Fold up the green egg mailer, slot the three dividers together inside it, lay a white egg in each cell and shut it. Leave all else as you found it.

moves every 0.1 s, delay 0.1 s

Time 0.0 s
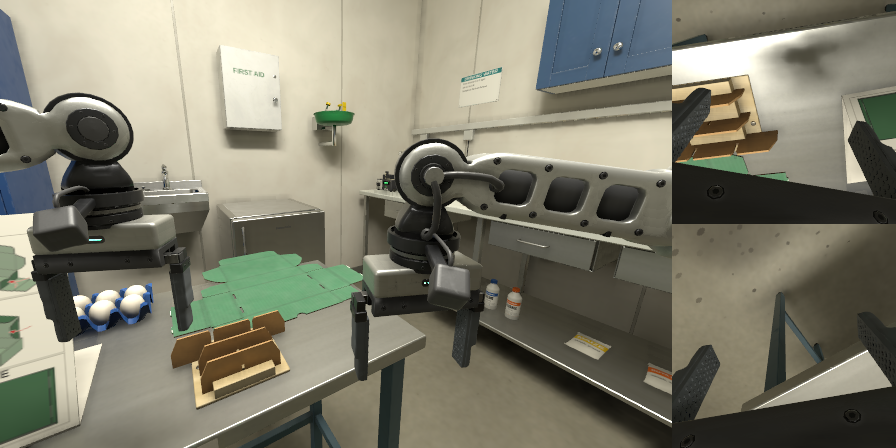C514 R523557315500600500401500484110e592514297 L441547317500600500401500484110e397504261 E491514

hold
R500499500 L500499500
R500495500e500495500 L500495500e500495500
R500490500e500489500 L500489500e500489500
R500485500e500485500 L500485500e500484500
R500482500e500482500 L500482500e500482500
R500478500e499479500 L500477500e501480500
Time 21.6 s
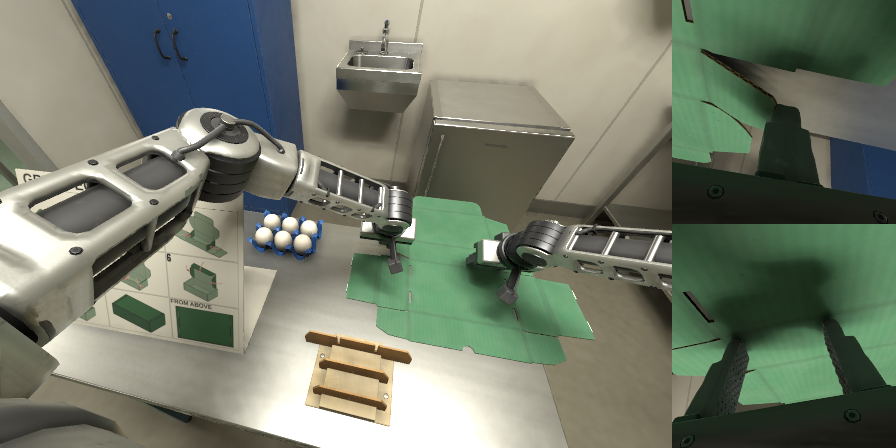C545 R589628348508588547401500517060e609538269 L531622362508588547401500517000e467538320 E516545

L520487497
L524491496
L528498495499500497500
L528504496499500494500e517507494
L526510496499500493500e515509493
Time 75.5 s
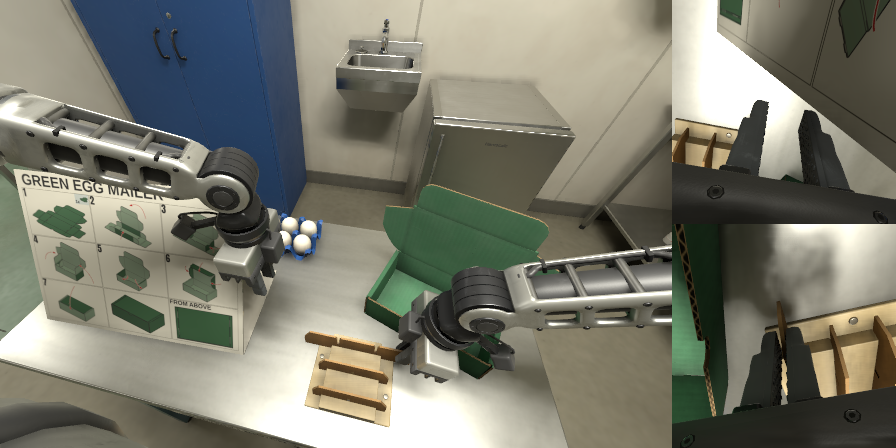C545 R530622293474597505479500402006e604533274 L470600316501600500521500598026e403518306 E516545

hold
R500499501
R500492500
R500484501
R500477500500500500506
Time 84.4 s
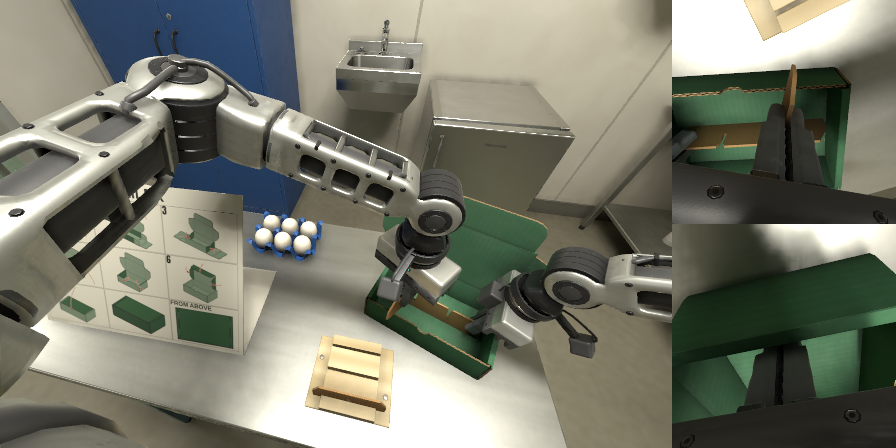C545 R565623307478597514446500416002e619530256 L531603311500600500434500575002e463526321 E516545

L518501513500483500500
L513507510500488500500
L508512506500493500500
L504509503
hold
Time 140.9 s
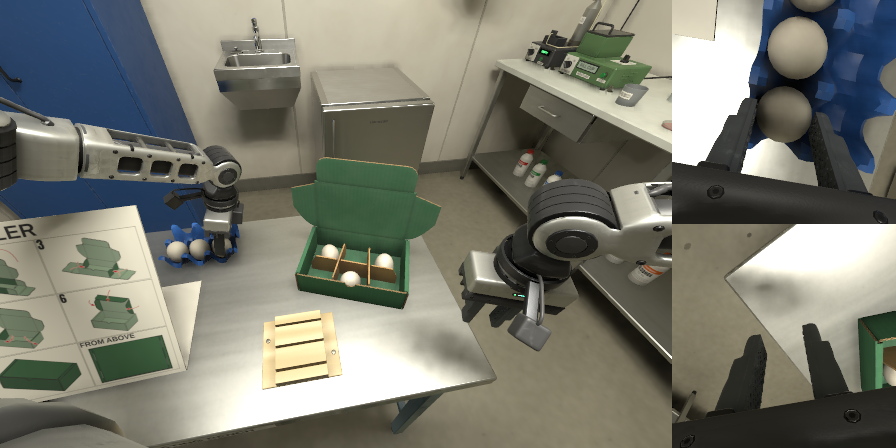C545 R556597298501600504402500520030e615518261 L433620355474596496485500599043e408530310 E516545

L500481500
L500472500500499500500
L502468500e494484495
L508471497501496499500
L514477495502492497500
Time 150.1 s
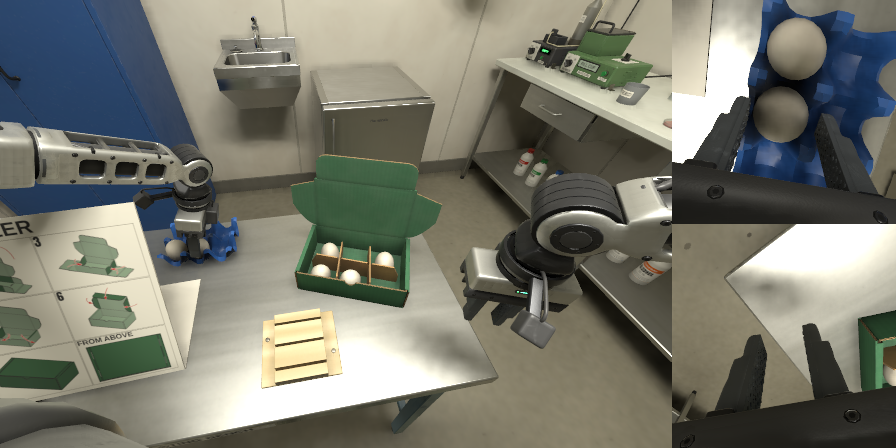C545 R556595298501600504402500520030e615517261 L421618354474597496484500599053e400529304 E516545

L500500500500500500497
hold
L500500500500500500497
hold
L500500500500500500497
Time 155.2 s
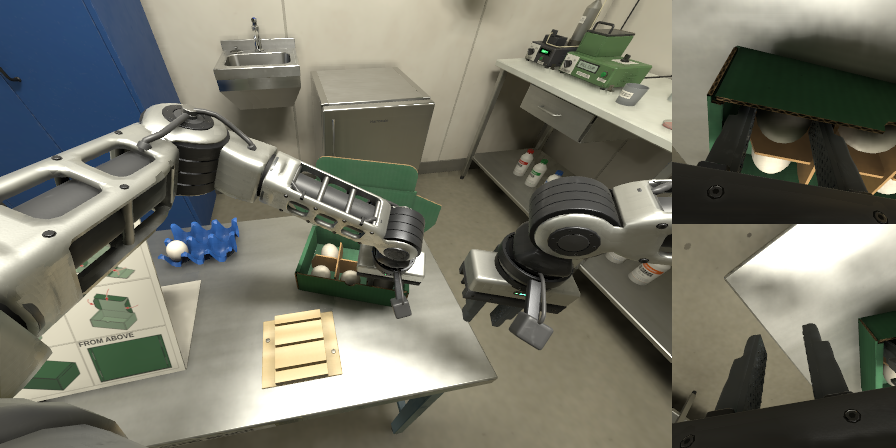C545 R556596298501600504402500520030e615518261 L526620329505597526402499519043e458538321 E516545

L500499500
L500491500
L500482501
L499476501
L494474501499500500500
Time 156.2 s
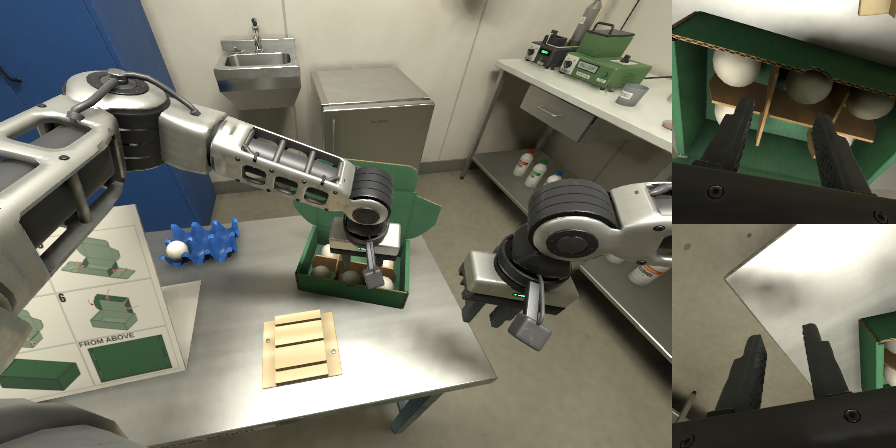C545 R557597298501600504402500520030e615518261 L511607332504598519401501515047e441529322 E516545

L448498511493495500500
L449498511494495500500
L449498511494496501500e460496484
Re500498500 L449498510493496501500e464495482
L449498511493496501506e466498481
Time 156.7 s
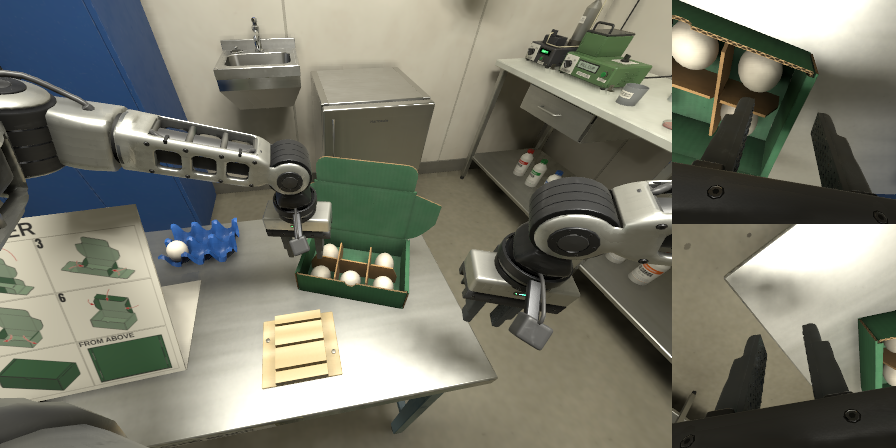C545 R557597298501600504402500520030e615518261 L483606338502600507400502507047e416528315 E516545

L449499511493496501500e471500481
L449499511494495500500e474499481
L449499511494495500500
L449499511494496501500
L449501511493496501500
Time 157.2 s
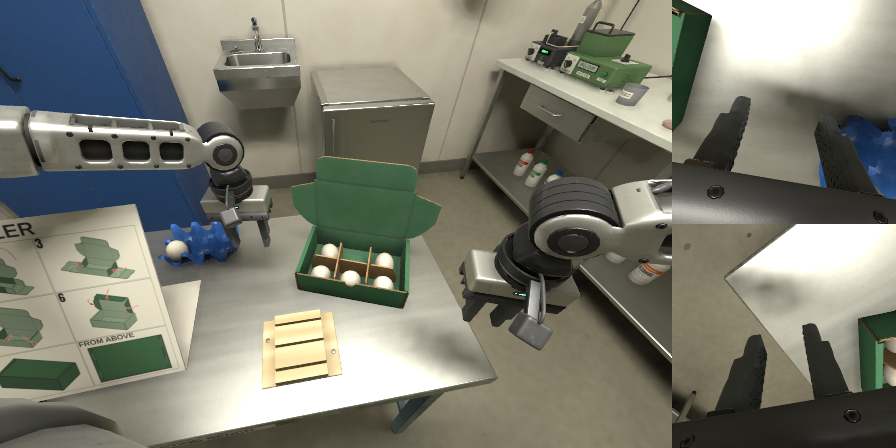C545 R556596298501600504402500520030e615517261 L452605344502600494400502497053e398528302 E516545

L450501511493496501500
L450500511494496500500
L449500510494496500500
L448501510494496501500e498501499
L451501511494496501500e503499503
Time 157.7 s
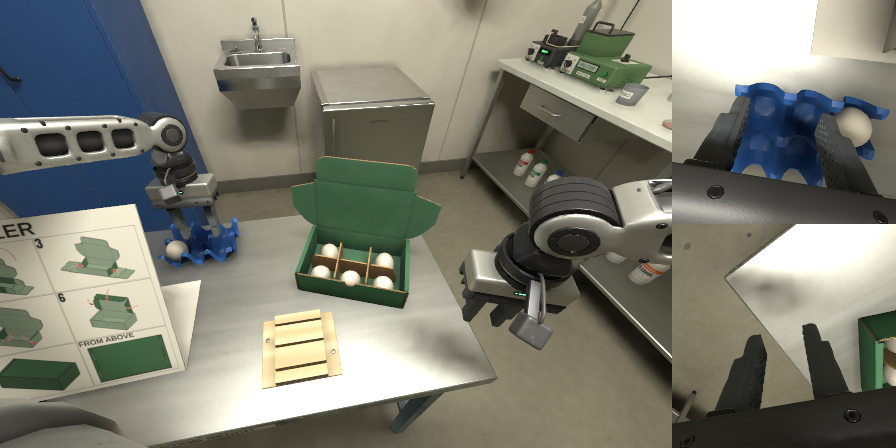C545 R556596298501600504402500520030e615517261 L423605350503598481401501489053e394529298 E516545

L461500509495496501500
L473500506496497501500
L485500503
L496500501500500500500
hold
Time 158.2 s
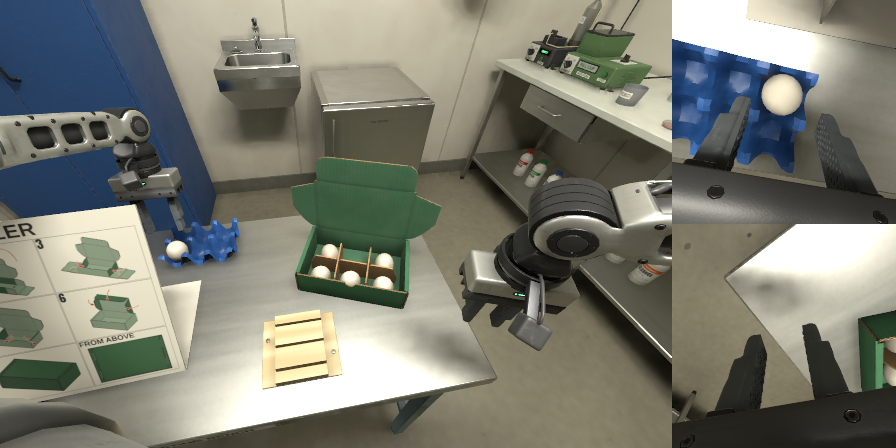C545 R557597298501600504402500520030e614517261 L407605353504597474401499484053e395530300 E516545

hold
hold
L500506499
L500514498
L501521498
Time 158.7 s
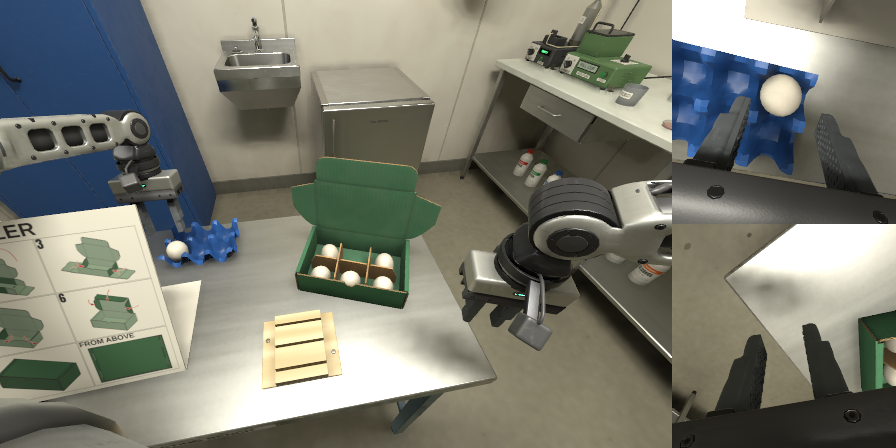C545 R556597298501600504402500520030e614517262 L408608353504597475401500484053e395531300 E516545

L501524497
L500523497
L500520498
L501512499
L501505500
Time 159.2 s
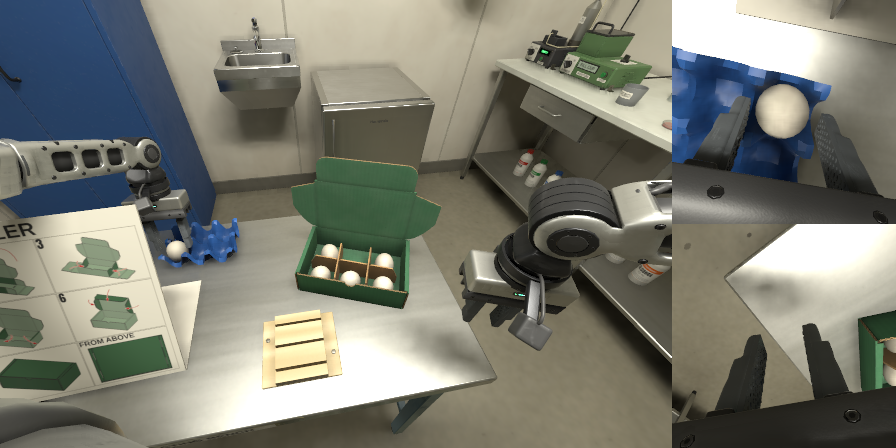C545 R556597298501600504402500520030e615517261 L408619352504597474401500484053e397535301 E516545

hold
hold
L499500500500500500497
hold
L500500500500500500497
hold
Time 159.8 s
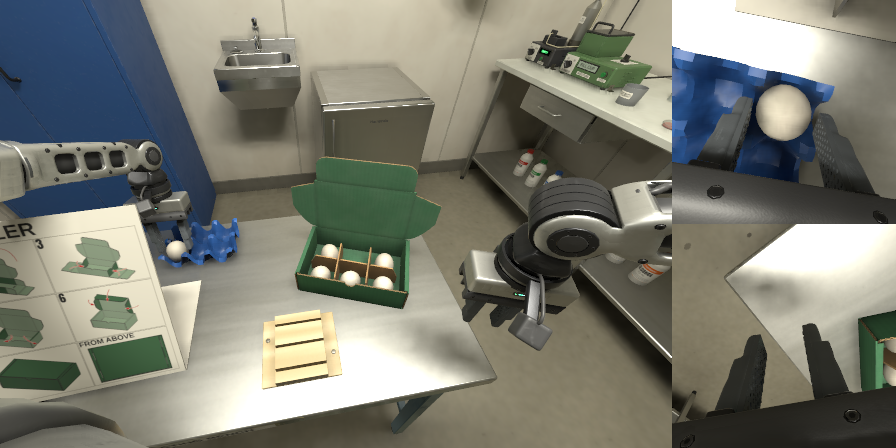C545 R556597298501600504402500520030e614517262 L408619352504597475401500484047e397536301 E516545

L500500500500500500497
hold
L500500500500500500497
hold
L500498500
L500491500
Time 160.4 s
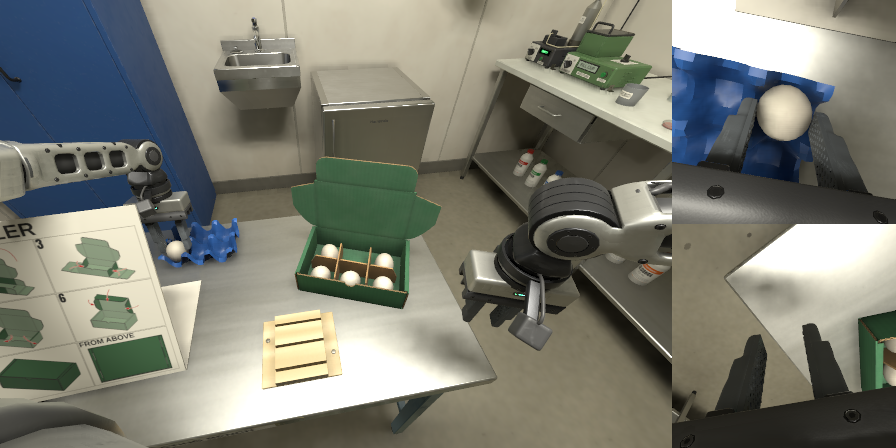C545 R556597298501600504402500520030e614517261 L408619352504597475401500484043e397535301 E516545

L500482500
L500473500
L502468500e494484496
L511470500501501500500e495487495
L523477499503502500500e494492495
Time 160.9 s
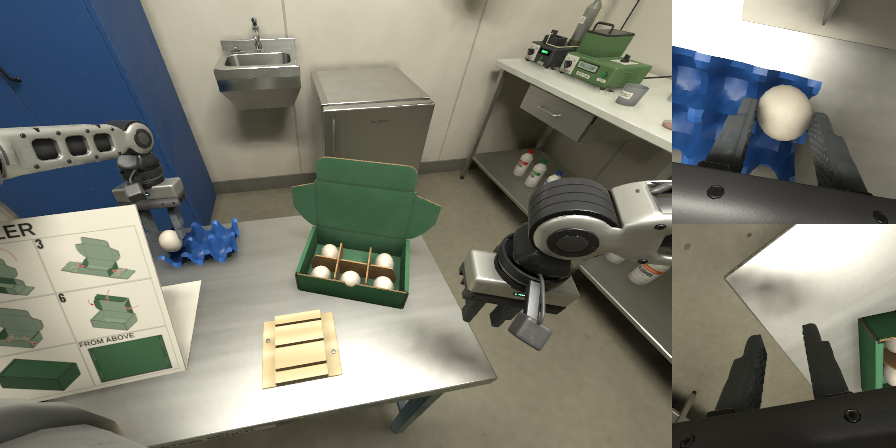C545 R557597298501600504402500520030e615517262 L408608352504597475401500484043e395531299 E516545

L536486499506503500500e498494497
L547492500508504500500e502494502
L552496499508505500500
L553497498508505500500
L553497499508504499500
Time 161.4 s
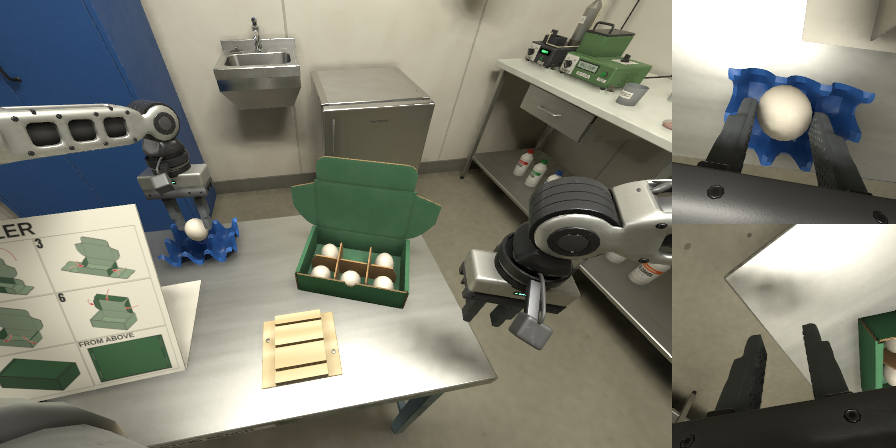C545 R556596298501600504402500520030e614517261 L432601351502599487400501492043e395527300 E516545

L553497499508504499500
L553498499508505500500e518495516
L553499499508505500500e522496518
L553500499508504500500e524497518
L552500499508504500500e527498518
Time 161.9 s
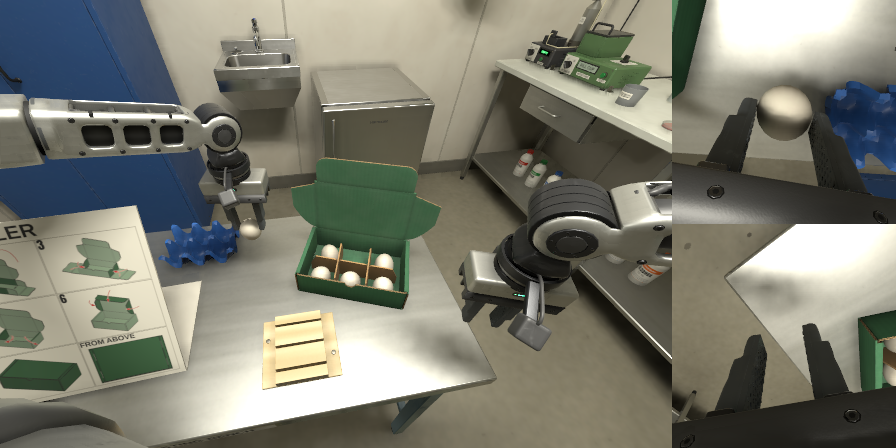C545 R556597298501600504402500520030e614517262 L461600351501600503400501501043e406526309 E516545

L552500499508505499500e532499519
L552502499508505499500e534501518
L553503499509505500500e538501517
L553504499509504500500e540500515
L553504499508504500500
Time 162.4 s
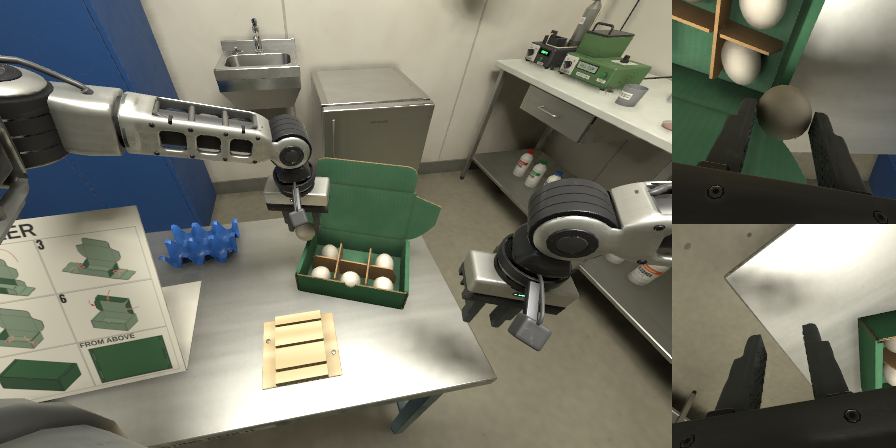C545 R556596298501600504402500520030e615517261 L491601350502598519400500510043e427525319 E516545

L551503499508504499500
L541503499507504499500
L529501500505503500500
L515500500
hold
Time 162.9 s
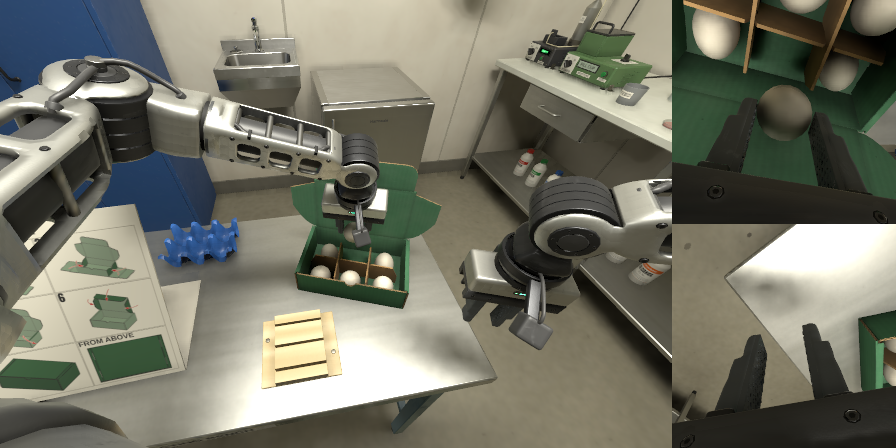C545 R556596298501600504402500520030e614517261 L512602350504595530401499516043e442527322 E516545

hold
hold
L499507500
L499514500500501499500
L498520501e501507500
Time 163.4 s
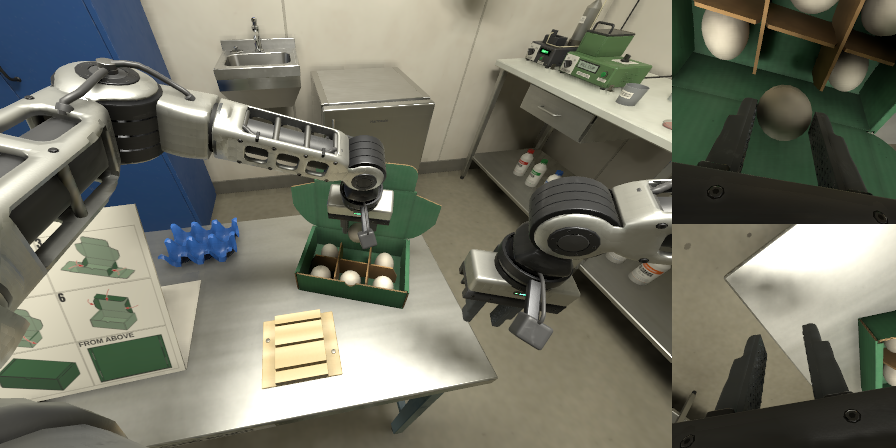C545 R556596298501600504402500520030e614517261 L513604350504595530401499516043e443529322 E516545

L498522502
L500520500
L501514500
L503507499
L506502499
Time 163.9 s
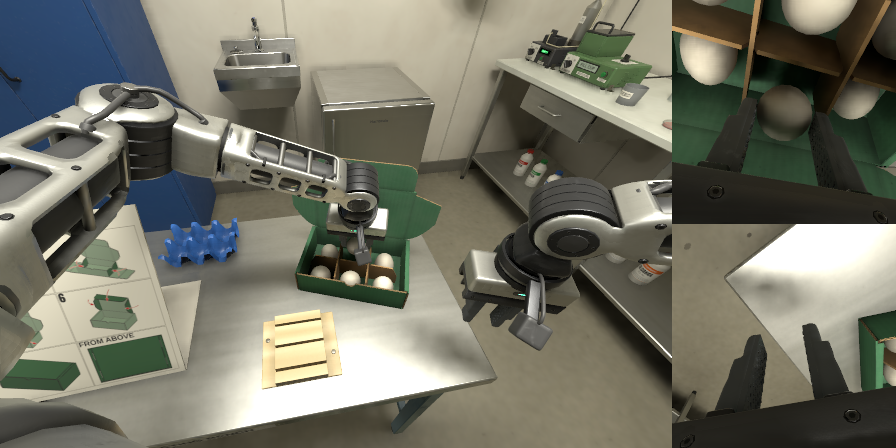C545 R556597298501600504402500520030e614517261 L513614350505595530401500517043e445534322 E516545

L508501499
L506501499
L501500499
L496500501
L493500502
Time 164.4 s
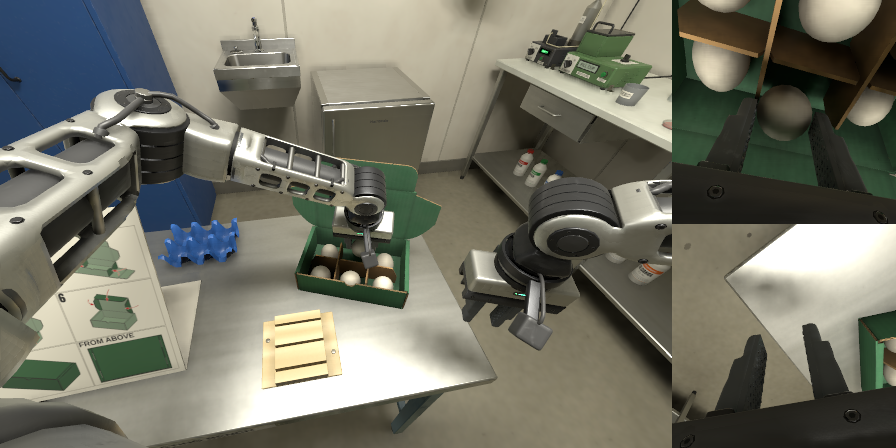C545 R556597298501600504402500520030e614517261 L515615350505595530401500517043e447534322 E516545

L492501501
L495503501
L499507500
L500508500
L500508500
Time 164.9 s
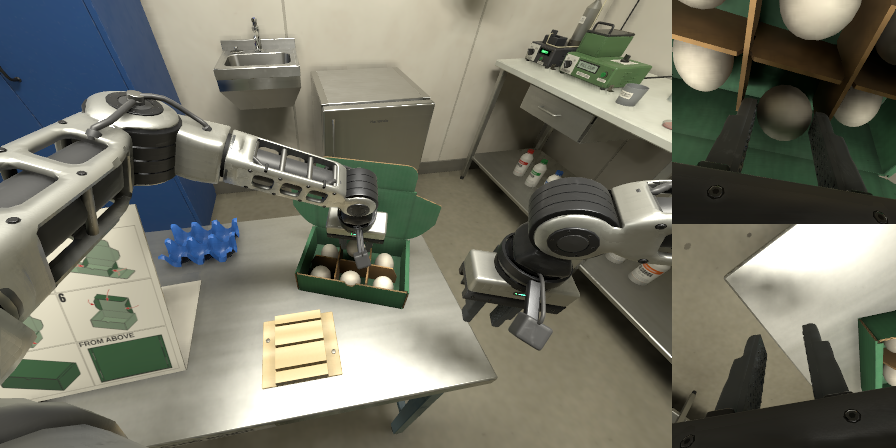C545 R556597298501600504402500520030e614517261 L513617350505595530401500517043e445536321 E516545

L500508500
L500507500
L500504500
hold
hold
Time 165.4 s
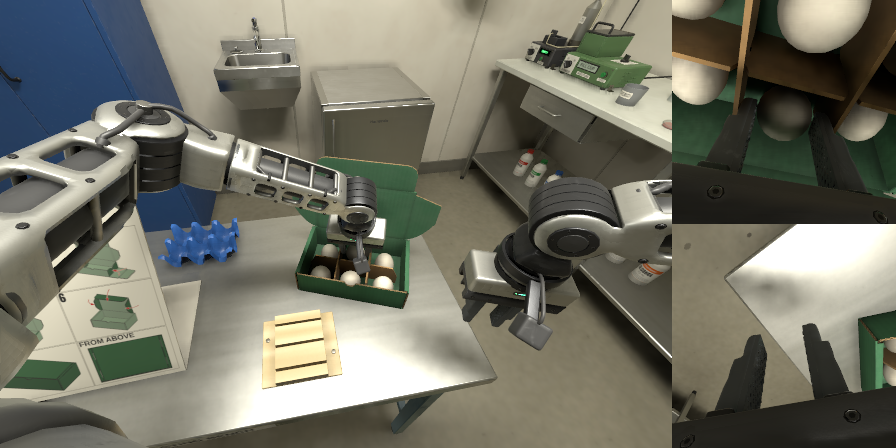C545 R556597298501600504402500520030e615517262 L513620351505595530401500517043e445537322 E516545

L500500500
hold
hold
hold
L500500500500500500504
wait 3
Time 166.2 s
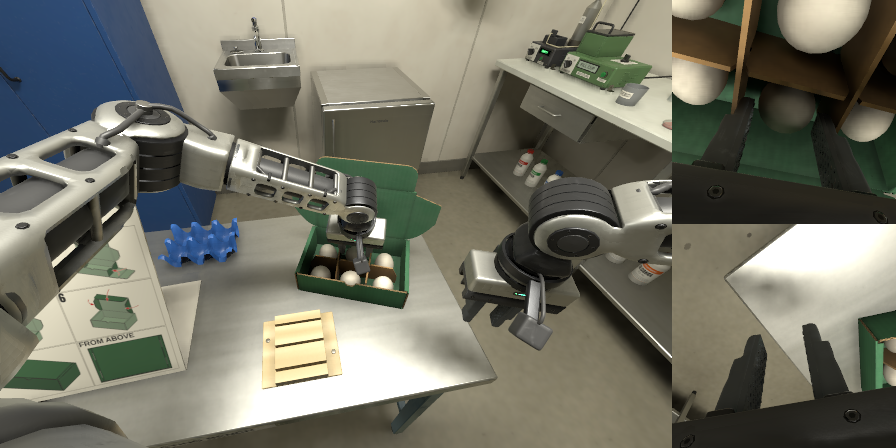C545 R556597298501600504402500520030e614517261 L512620350505595530401500517047e445537321 E516545

L500497500
L500490500
L500481500
L497474499
R499498503501500500500 L490469497501501500500
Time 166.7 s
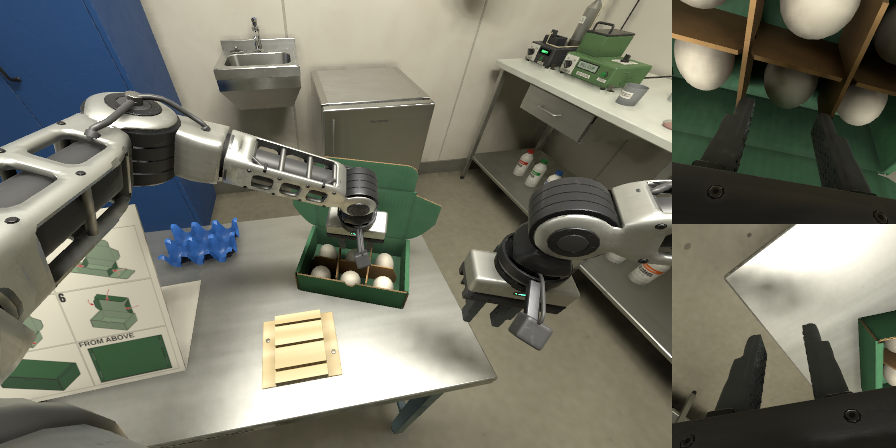C545 R556597298501600504402500520030e614517261 L512612350505595530401500517047e443533322 E516545

R495494511505500499500 L478468494502501500500e473479498
R490488521509500498500 L467469491503500500500e464477494
R485483531512500497500 L461471489504500500500
R484480537515499497500 L460472488504501500500
R485481536515497498500 L461473490503502499500
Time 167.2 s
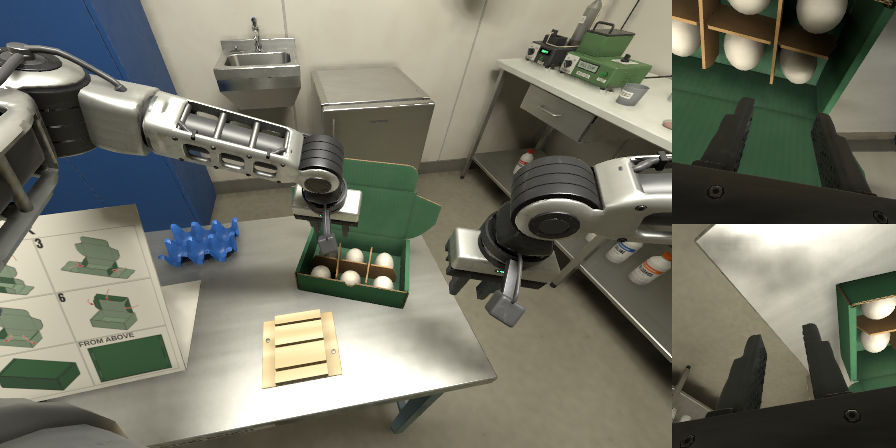C545 R551589311504598522402500519030e609514267 L495595345506593536402499518047e423522317 E516545

R487483532513496498500 L465475492502503500500
R491486529511494499500 L470478494502505500500
R494489525509491500500e495496503 L475482496502507500497
R497492521507489500500e499497500 L480485499501509501500
R499495517506487500500e503500497 L485488503500511501497
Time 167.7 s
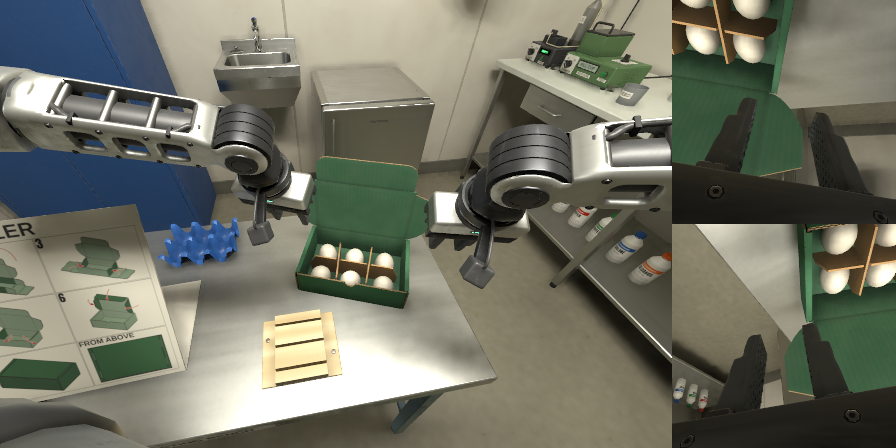C545 R546582327501591541400499505030e605511270 L479584342511591539404499529044e404519306 E516545

R502498514504486501500 L491492506500513501500
R504499511502484501500 L495495508500515502497
R505500510501483501500 L498497510499517502500
R505500510501483501500 L500498510498517502497e500496499
R505500510501483501500 L501498511498517502500
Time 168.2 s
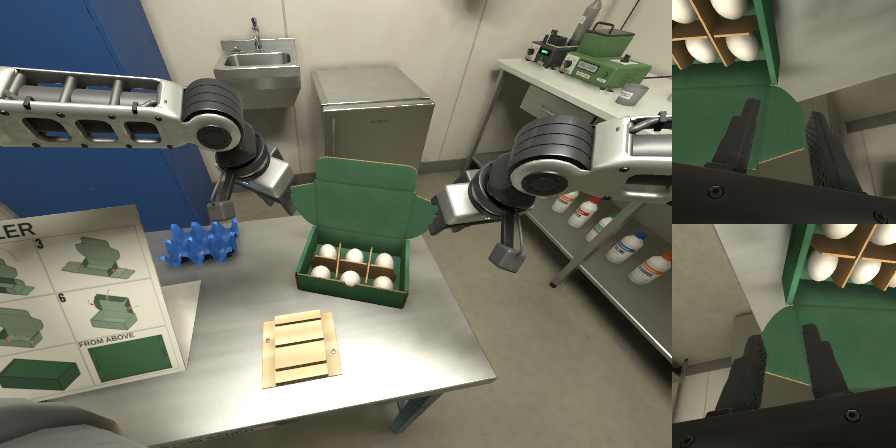C545 R548582333487589543403498475030e610514266 L476581346519592533417497556035e399518303 E516545

R505500509501483501500 L502498511499518502497
R505501509501483501500 L502499510499518502500
R505501509501483500500 L501498511499518502500
R506500509501483500500 L501498511499518501500
R505500510502483501500e501506500 L501498511498518501500
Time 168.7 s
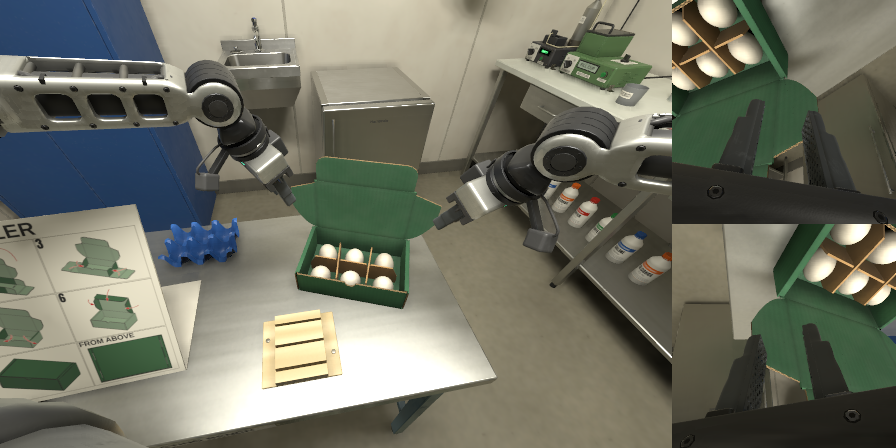C545 R551582338473588538416497445030e612518264 L477580353526594523441496580032e401518304 E516545

R505501510501483501500 L501498511499518502500
R505500509501483501500 L501499510499518502500
R505500509501482501500 L501499510499518502500
R505501509502482500500 L501498511499518502500
R504501509502483500500 L501498511499518502500e513498509
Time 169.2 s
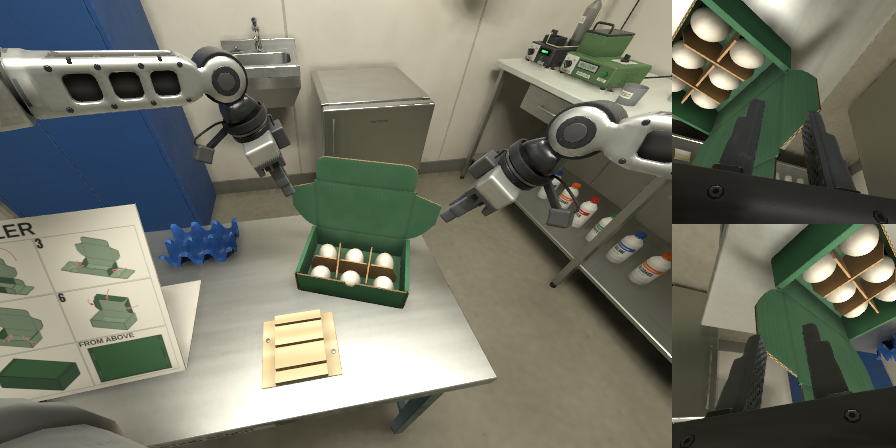C545 R553582343461587529436497423030e612522265 L478578358528595512468497595032e404519307 E516545

R505500510501483500500 L501498511499518502500e514497509
R506500510501483500500 L501498511499518502500
R505501510501483501500 L501499511498517502500
R505501509501483501500 L501498511499517502500
R505500509501484500500 L501498510499516502500
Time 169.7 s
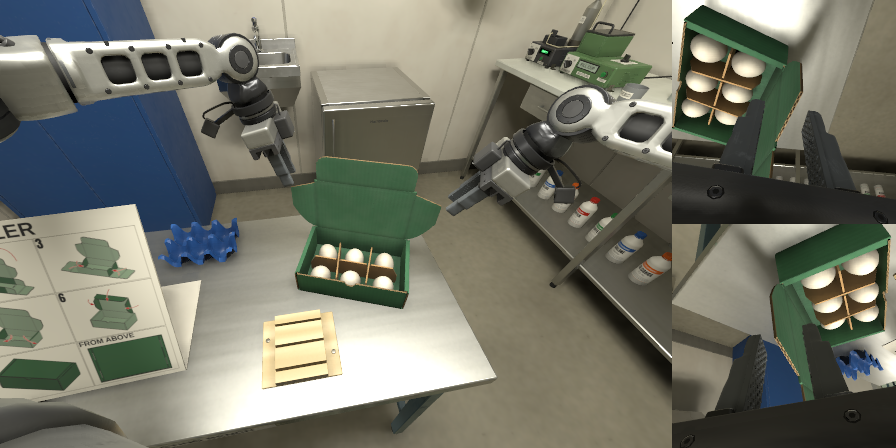C545 R556582348452586517464498407030e607528271 L478578364527596500502500600032e412519312 E516545

R503500507501488500500 L501499507499513501500
R502500505501492500500 L501499505500509501500
R501500502501496500500 L500500502500504501500
R500500500 L500500500500501500500
L500500500
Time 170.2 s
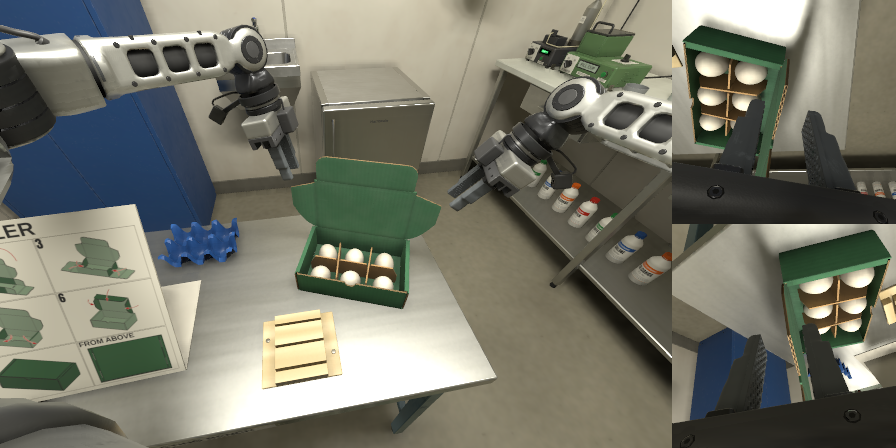C545 R557582351449586510481500402030e602530276 L478577367525597494519501598032e418520315 E516545

hold
R498503500 L500503500
R494510501 L502512500
R490517502499500500500e493505505 L504519499
R489519503e492505505 L506521499
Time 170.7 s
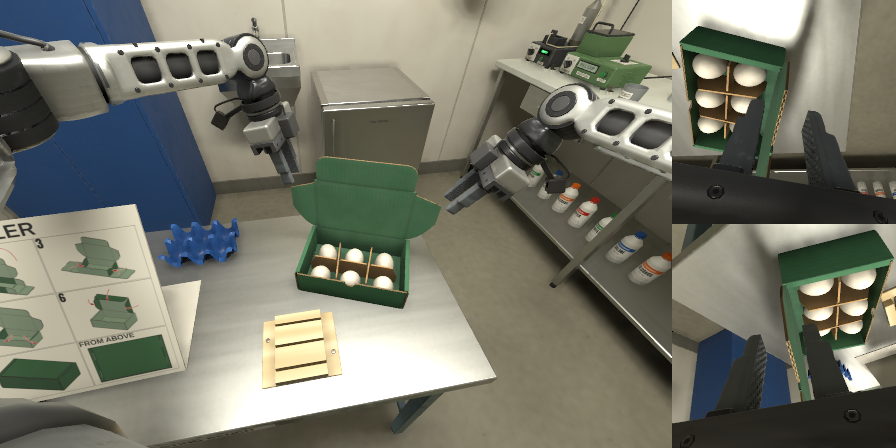C545 R555586351449586509480499402030e600532277 L479582367525597494519501598032e419522315 E516545

R489518502 L506521499499500500500
R490518502 L505521499
R491516502 L504518499e504505502
R494508501 L502509500
L501502500
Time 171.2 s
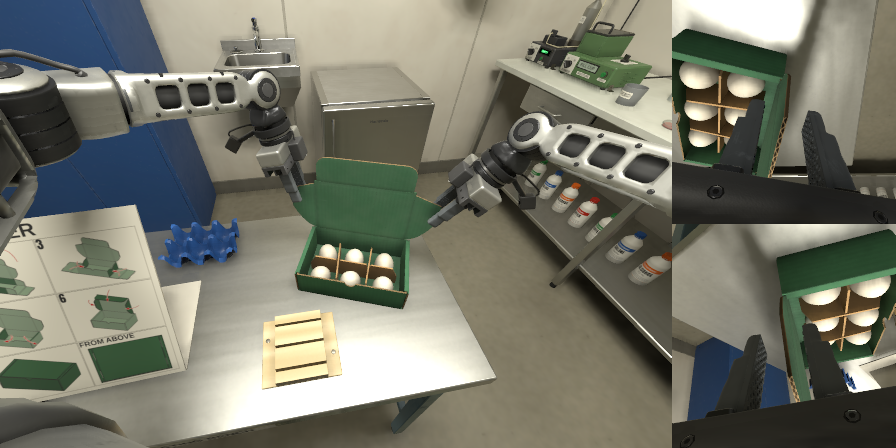C545 R550595352449586509481499402030e597536278 L482592366525597493519502598032e421526316 E516545

hold
R501500500500500500497 L500500500500500500497
hold
R500500500500500500497 L500499500500500500497
hold
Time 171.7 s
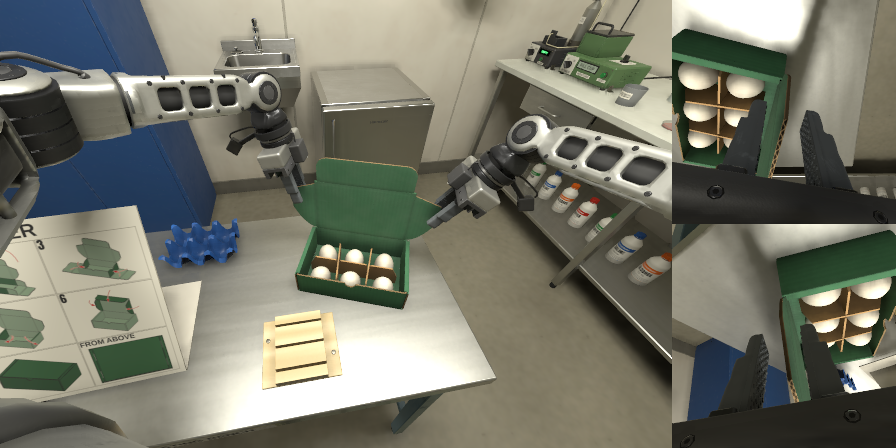C545 R550595352450586509480499402024e597536279 L482592366525597493519502598026e421526317 E516545

R500500500500500500497 L500500500500500500497
hold
R500500500500500500497 L500500500500500500497
hold
R500500500500500500497 L500500500500500500497
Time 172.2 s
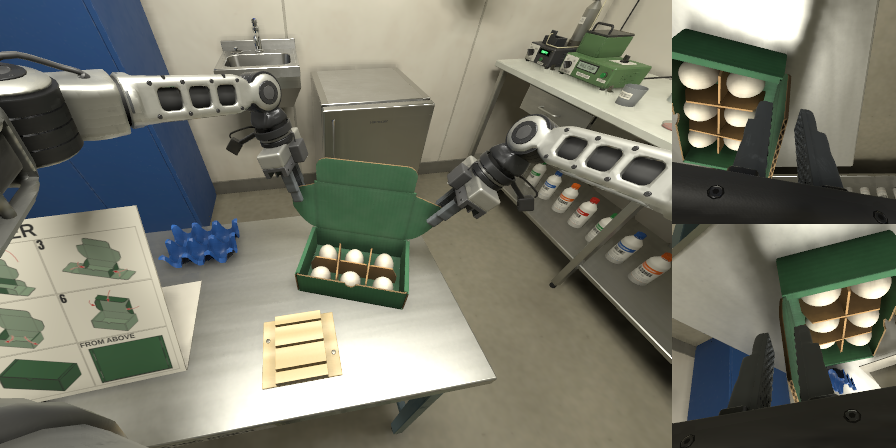C545 R550595352450586509480499402018e597536279 L482592366525597493519502598020e421526317 E516545

hold
R500500500500500500497 L500500500500500500497
hold
R500500500500500500497 L500500500500500500497
hold
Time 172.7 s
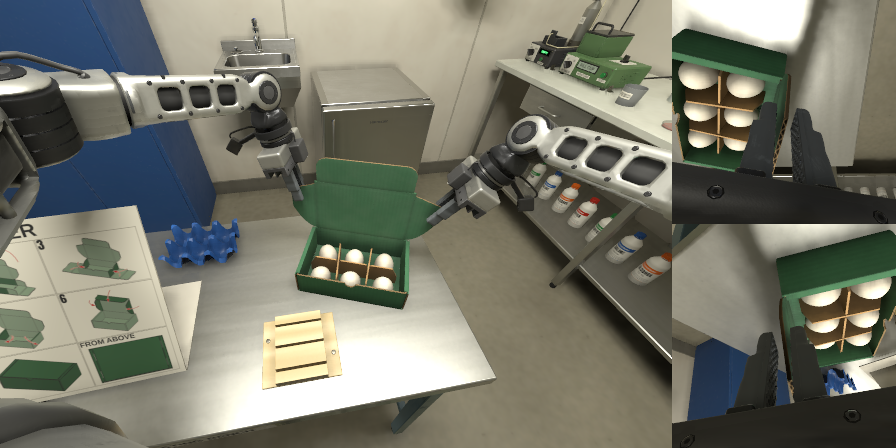C545 R550595352450586509480499402008e597536279 L482592366525597493519502598011e421526317 E516545

R500500500500500500497 L500500500500500500497
hold
L500500500500500500497
hold
R500500500500502500500 L500500500500498500500
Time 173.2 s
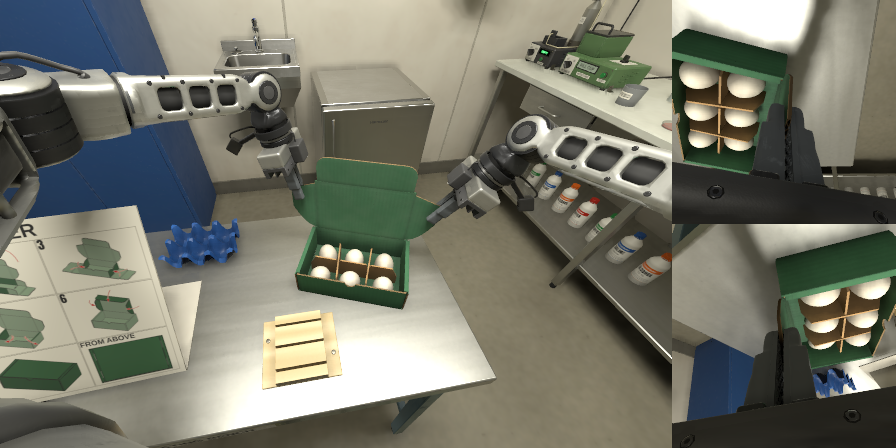C545 R550595352449586509481498402003e597536279 L482592366525597493519502598002e421526317 E516545

R499500499500505500500 L500500499500495500500
R499500497500509500500 L500500498500491500500
R498500496500514500500 L500500496500486500507
R497500495500517500500 L500500495500483501500
R497500494500518500500 L501500495500482501500
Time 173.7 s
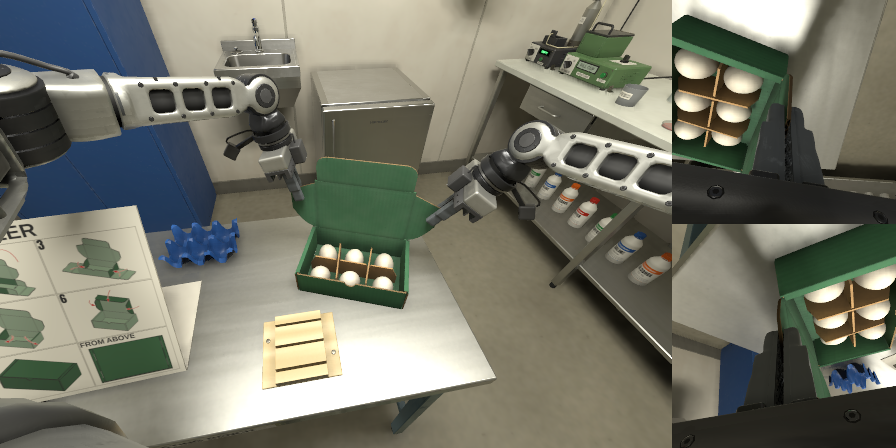C545 R550595350453586519461498408003e603534275 L482592365525597499499502600002e418525315 E516545

R497500494500517500500 L501500495500482500500e494494497
R496500495500517500500e508487494 L501500495500483500500e495492497
R495500495500518500500 L501500495500482501500
R495500495499518500500 L502500495500482501500
R495500496499518500500 L502500495500482501500
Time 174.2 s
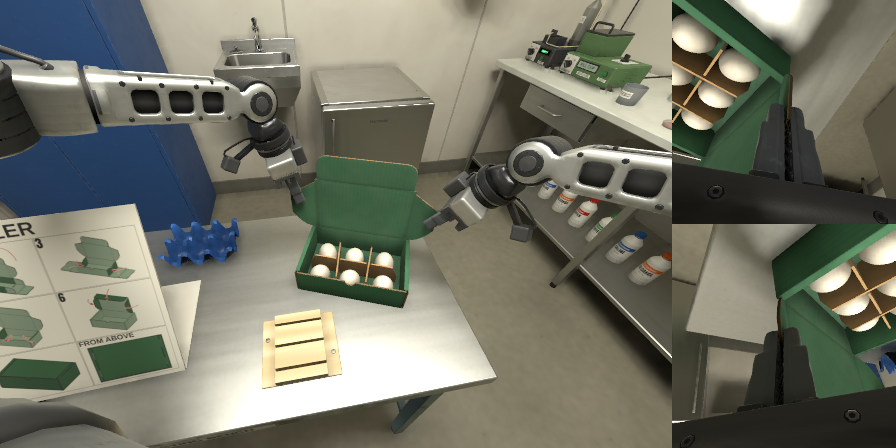C545 R548595348461586533435499424003e607528271 L482591362524597507469501595003e415522314 E516545

R495500496500518500500 L503500495500482500500
R494500496500517500500 L503500496500482500500
R494500497499517500500e493485505 L503500496500483501500
R494500497499518500500e491488507 L503500496500483501500
R494500497499518499500e491492507 L504500496500482500500
